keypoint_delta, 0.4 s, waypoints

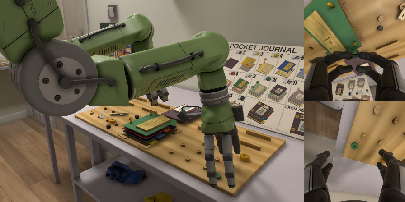R 162 328 500, 20 98 -9, 38 0 93, 120, tips 18 -68 147, 18 68 147, -18 68 147, -18 -68 146. L 16 291 820, 22 97 7, -27 0 96, 14, tips 18 16 130, 18 -14 131, -18 -11 129, -18 11 129. Base. Camera 1183, -1 33 94, 100 2 0

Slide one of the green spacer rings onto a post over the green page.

R500500500509500522491500478t500512500i500488500m500486500r500514500 L490510497504501486496501513t500498499i500503498m500500500r500500500 B500500500
